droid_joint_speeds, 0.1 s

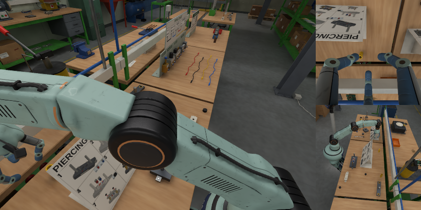R joints -15 45 38 -2 91 -43, 623 168 301, 1 0 -100, 52 85 0, 52, tips 0 -34 147, 30 17 147, -29 17 147. Torso joints 302. Base. Camera 219 221 704, 25 -71 -66, -93 -37 4

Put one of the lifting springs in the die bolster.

[0.04, 0.13, -0.16, -0.05, -0.04, 0.14, 0.63, 0.000, 0.000, 0.000, 0.000, 0.000, 0.000, 0.000, 0.000, 0.000, 0.000, 0.000, 0.000, 0.00]
